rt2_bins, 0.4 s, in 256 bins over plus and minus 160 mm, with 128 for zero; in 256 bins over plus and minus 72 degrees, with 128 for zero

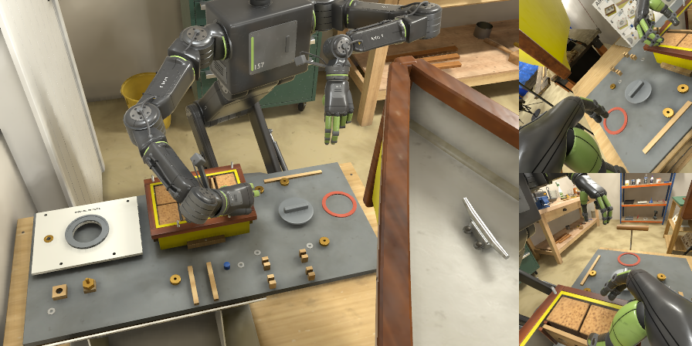R 434 -311 134, -63 17 -76, 25 97 1, 59, tips 15 9 125, 24 82 125, 5 84 125, -10 43 56, -22 42 51. L 388 15 190, 1 0 -100, -87 49 -1, 78, tips 15 0 125, 24 -93 126, 7 -93 125, -10 -40 66, -21 -39 60. Base. Camera 1244 -702 1095, -62 36 -70, 49 87 1

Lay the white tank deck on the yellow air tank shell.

0 128 128 144 128 128 128 98 128 129 128 128 129 128 129 128 128 128 126 132 129 126 133 128 128 128 128 128 128 48 128 128 128 128 128 128 128 128 128 128 128 128 128 128 128 128 128 128
